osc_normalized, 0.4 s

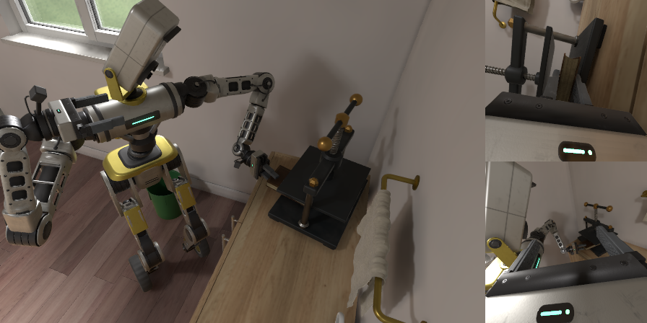R 279 -113 1314, 1 100 -7, 100 -1 1, 110. L 375 368 872, 100 5 -4, -4 -2 -100, 26. Camera 977 -226 1731, -59 43 -68, 58 81 1

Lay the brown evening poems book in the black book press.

[0.000, 0.000, 0.000, 0.000, 0.000, 0.000, -1.00, 0.043, 0.237, -0.060, -0.030, 0.070, 0.011, 0.26]
